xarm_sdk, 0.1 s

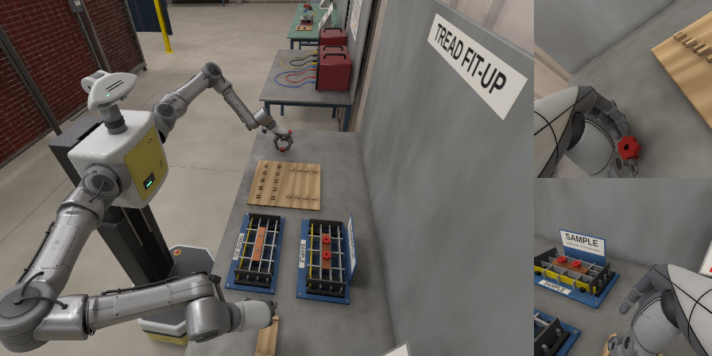R 628 -400 152, -5 50 -87, 99 10 0, 21, tips 14 25 134, 17 77 136, 7 47 80, -11 43 71. L 571 580 17, 0 0 -100, -98 -20 0, 38, tips 14 -24 134, 26 -78 135, 7 -77 135, -11 -43 71. Base. Camera 730 -753 959, -14 74 -66, 99 17 -3
right.set_servo_cartesian([628.2, -399.6, 152.0, -180.0, -29.9, 96.0])
right.set_gripper_position(172)
right.move_thumb(14.3, 24.6, 133.7)
right.move_index(16.7, 76.7, 135.7)
right.move_middle(6.5, 47.0, 79.6)
right.move_ring(-10.8, 43.4, 71.0)
left.set_servo_cartesian([570.6, 579.5, 16.7, 180.0, 0.0, -78.4])
left.set_gripper_position(309)
left.move_thumb(14.2, -24.0, 134.3)
left.move_index(25.6, -78.3, 135.2)
left.move_middle(6.6, -77.5, 135.2)
left.move_ring(-10.7, -43.5, 71.4)
base.move(0.0, 0.0, 0.0)

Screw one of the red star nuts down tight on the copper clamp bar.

right.set_servo_cartesian([628.1, -399.4, 152.1, -180.0, -29.9, 96.0])
right.set_gripper_position(175)
right.move_thumb(14.2, 24.6, 133.7)
right.move_index(17.2, 76.6, 135.6)
right.move_middle(6.2, 47.5, 79.5)
right.move_ring(-10.8, 43.3, 70.3)
left.set_servo_cartesian([569.8, 580.1, 7.7, 180.2, -0.1, -78.6])
left.set_gripper_position(238)
left.move_thumb(15.2, -29.0, 134.3)
left.move_index(25.6, -74.3, 135.2)
left.move_middle(6.6, -72.5, 135.2)
left.move_ring(-10.7, -43.9, 71.1)
base.move(0.0, 0.1, 0.0)
